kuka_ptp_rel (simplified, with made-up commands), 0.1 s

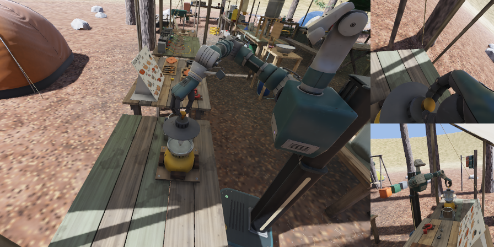R joints 109 28 -90 109 -91 60 -143, 474 102 1066, -3 3 -100, 64 77 0, 21, tips 15 27 124, 24 63 125, 7 63 125, -10 43 56, -22 42 51. Torso joints 640. Camera 329 628 1441, 19 -76 -62, -95 -30 8

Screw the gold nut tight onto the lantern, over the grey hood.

PTP_REL {A1 -0.22, A2 0.00, A3 -0.26, A4 0.14, A5 -0.38, A6 -0.27, A7 0.17}
GRIP(5.9)
